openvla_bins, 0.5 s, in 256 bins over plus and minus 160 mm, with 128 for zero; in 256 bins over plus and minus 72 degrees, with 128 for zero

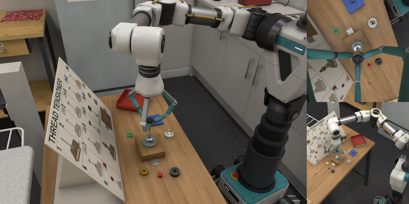R -12 84 811, 0 81 58, 74 39 -54, 28, tips 0 -20 166, 18 10 166, -18 10 166. Camera 640, 1 -81 -58

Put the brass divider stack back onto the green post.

128 145 140 128 128 128 19 128 128 128 128 128 128 128 128 128
